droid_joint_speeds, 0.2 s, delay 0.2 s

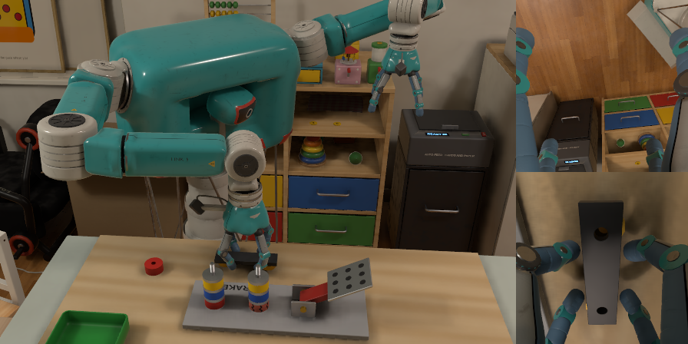R joints 90 49 -76 95 93 -86 -33, 496 -164 31, 0 0 -100, -14 99 0, 52, tips 0 -33 123, 32 0 123, 0 32 123, -32 0 123. L joints 93 91 -61 126 -64 98 -31, 353 322 182, 0 0 -100, 0 -100 0, 126, tips 0 73 123, 73 0 123, 0 -73 123, -73 0 123. Torso joints 297. Camera 1215 -562 684, -75 44 -50, 52 86 -2

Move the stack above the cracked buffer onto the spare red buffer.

[0.04, 0.02, 0.03, 0.01, 0.04, -0.05, 0.00, 0.56, 0.000, 0.000, 0.000, 0.000, 0.000, 0.000, 0.000, 0.000, 0.000, 0.000, 0.000, 0.000, 0.00, 0.00, 0.00, 0.00, 0.00, 0.00, 0.00, 0.00, 0.000, 0.000, 0.000, 0.000, 0.000, 0.000, 0.000, 0.000, 0.000, 0.000, 0.000, 0.000, 0.000]
